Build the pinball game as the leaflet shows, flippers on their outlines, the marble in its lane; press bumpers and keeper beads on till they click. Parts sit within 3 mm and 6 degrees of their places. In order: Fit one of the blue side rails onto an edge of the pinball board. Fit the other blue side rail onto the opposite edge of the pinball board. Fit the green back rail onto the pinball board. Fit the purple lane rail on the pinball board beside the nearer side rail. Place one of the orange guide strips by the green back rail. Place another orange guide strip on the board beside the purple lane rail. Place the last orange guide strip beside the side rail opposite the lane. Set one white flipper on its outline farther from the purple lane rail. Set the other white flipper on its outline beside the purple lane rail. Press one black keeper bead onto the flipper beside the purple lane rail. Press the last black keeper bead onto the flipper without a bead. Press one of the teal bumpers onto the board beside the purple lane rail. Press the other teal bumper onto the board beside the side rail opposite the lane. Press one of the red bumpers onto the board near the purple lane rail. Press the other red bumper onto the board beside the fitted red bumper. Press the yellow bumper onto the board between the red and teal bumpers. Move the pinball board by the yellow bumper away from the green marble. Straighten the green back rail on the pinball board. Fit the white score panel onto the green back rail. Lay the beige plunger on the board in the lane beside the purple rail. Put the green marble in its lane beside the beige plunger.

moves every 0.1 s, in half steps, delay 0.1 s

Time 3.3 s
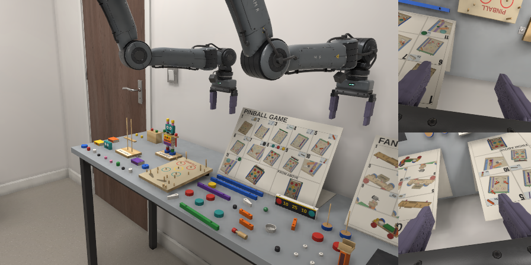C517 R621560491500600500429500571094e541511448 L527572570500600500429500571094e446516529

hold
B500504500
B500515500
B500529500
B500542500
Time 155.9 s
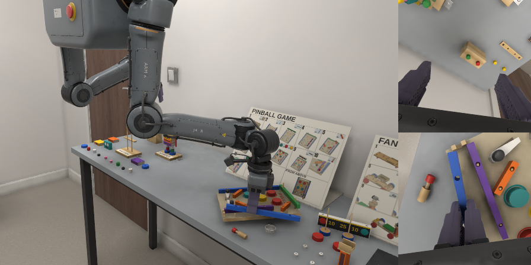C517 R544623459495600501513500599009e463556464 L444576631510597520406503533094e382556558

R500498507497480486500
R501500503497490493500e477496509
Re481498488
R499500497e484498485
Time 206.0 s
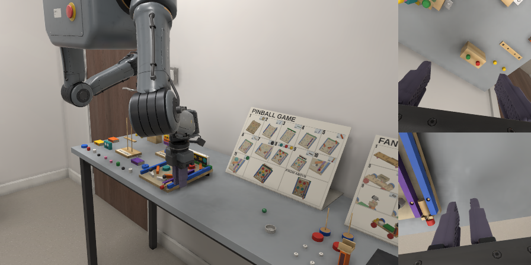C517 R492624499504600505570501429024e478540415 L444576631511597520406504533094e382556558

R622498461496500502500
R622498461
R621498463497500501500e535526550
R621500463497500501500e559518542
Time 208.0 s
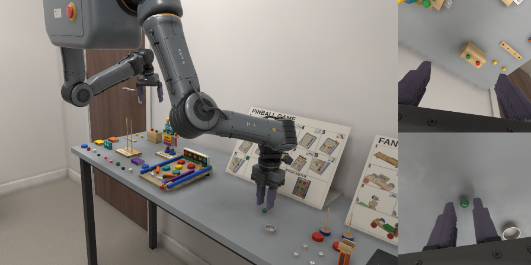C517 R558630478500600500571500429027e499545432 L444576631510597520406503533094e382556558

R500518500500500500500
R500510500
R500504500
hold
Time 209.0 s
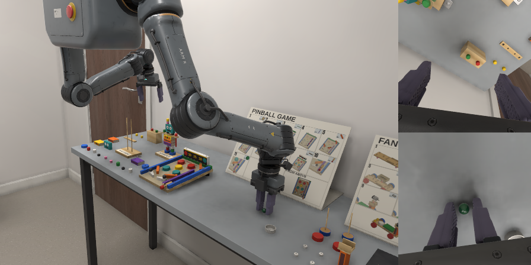C517 R558634477500600500571500429018e500545432 L444576631510597520406503533094e382556558

hold
hold
R499500502500500500497
hold
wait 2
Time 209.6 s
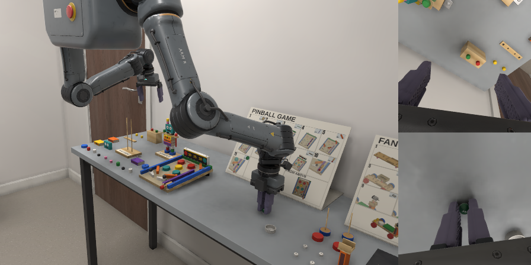C517 R558634478500600500571500429015e500545432 L444576631510597520406503533094e382556558

R501484498
R496466502
R466460516e472510503
R431462534500500500500e449518506
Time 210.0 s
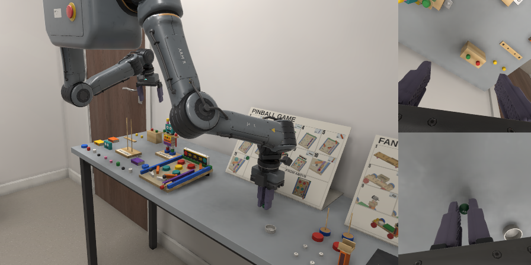C517 R557629478500600500571500429015e499545432 L445576631511597520406503533094e382556558

R405472546501500498500e436520504
R394480552e430520506
R390488554501500498500e429516505
R389492556503500499500e428510502
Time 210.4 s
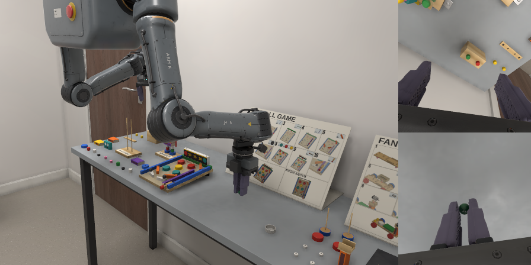C517 R536623489502600501571499429015e486549433 L444576631510597520406503533094e382556558

R389494556503500499500e435502494
R392496555e451496483
R390498554501500498500e476488471
R392500555504500498500e506484464
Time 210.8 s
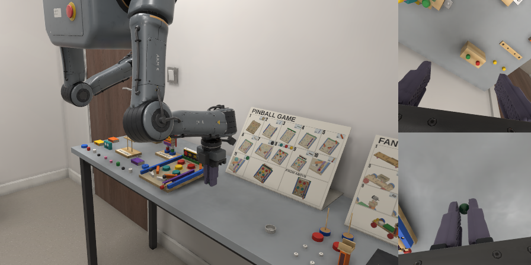C517 R512622501503600502571500429015e472550432 L444576631510597520406503533094e382556558

R393502553e534486472
R400504550503500499500e552492488
R416506544e556496502
R432508533503500499500e546500513
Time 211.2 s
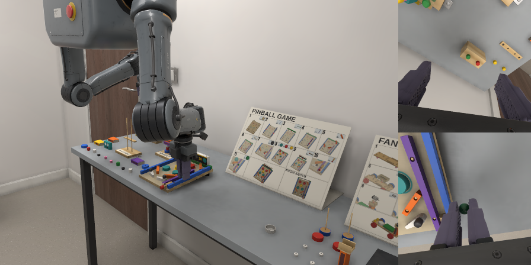C517 R488622513504600504571500429015e478547426 L444576631510597520406503533094e382556558

R459512519
R483512508
R495508504
R499506502
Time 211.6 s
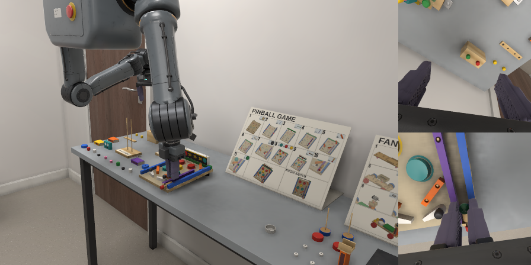C517 R480625516505600505571500429015e486547429 L444576631510597520406503533094e382556558

R499502502
hold
R500500500
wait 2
R500504500
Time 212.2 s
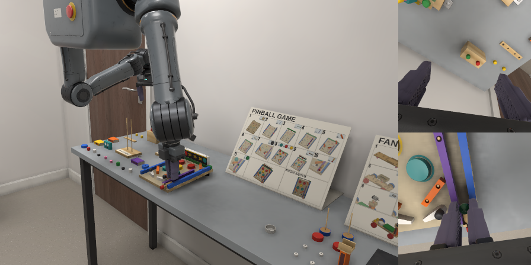C517 R480625517505600505571500429015e487547429 L444576631510597520406503533094e382556558

R502506501
R502506501498500499500
R500506500
R500508500
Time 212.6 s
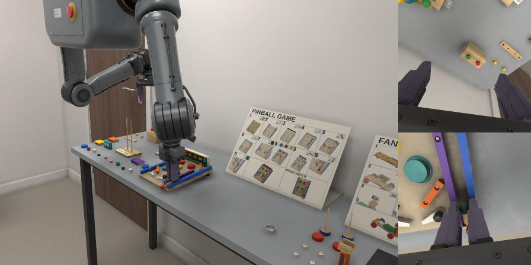C517 R481626517505600504571500429015e487547430 L444576631510597520406503533094e382556558

R500508500
R500504500
hold
hold
R500500500500500500506
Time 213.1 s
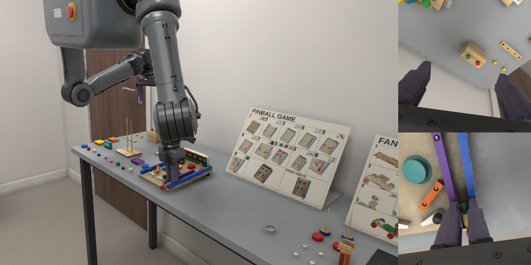C517 R480628517505600504571500429015e489547430 L444576631510597520406503533094e382556558

hold
hold
hold
R500490500
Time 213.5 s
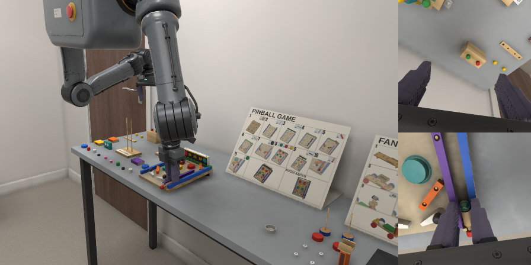C517 R480628517505600504571500429021e489547430 L444576631510597520406503533094e382556558

R500476500
R499452497
R500420493
R515406484499500502539e344498489
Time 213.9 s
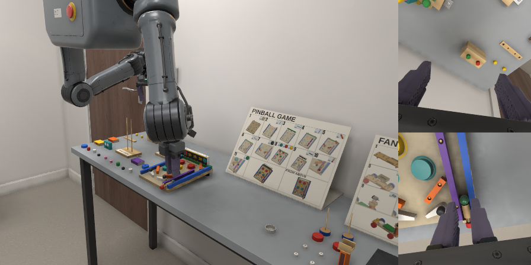C517 R481619516505600505571500429021e483548429 L445576631511597520406503533094e382556558

R542412467498500503500e310488513
R556432453494502506500e329484546
R559458455492500505500e380486564
R550478463493500503500e432494559
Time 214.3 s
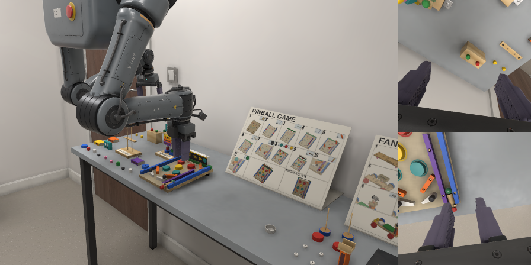C517 R490602509501600502570501429041e445546432 L444576631511597520406503533094e382556558

R535490475e470500540
R520496487e490502520
R508500495498500499500e501502506
R502500501e506502499
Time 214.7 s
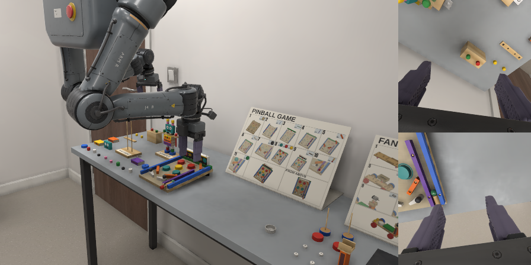C517 R496600504500600500570500429060e434545443 L444576631510597520406503533094e382556558

Re504500498
hold
hold
hold
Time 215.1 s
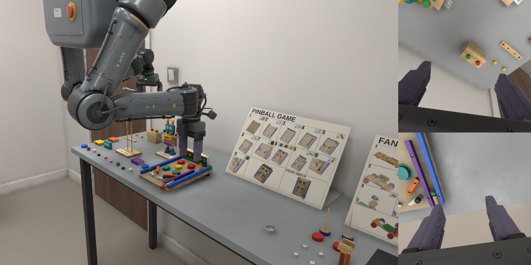C517 R496600504500600500570500429060e435545442 L444576631510597520406503533094e382556558

R500500500
hold
hold
hold
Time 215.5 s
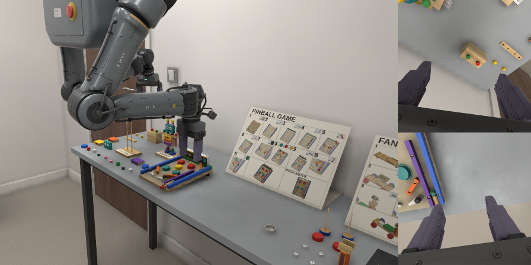C517 R496600504500600500570500429060e435545442 L444576631510597520406503533094e382556558

hold
hold
hold
hold
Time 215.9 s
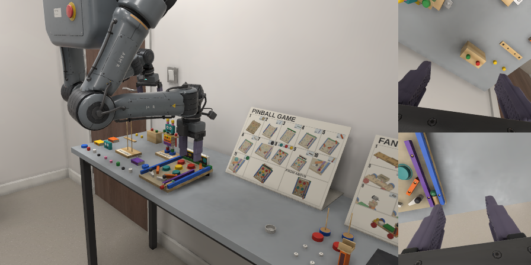C517 R496600504500600500570500429060e435545442 L444576631510597520406503533094e382556558

done
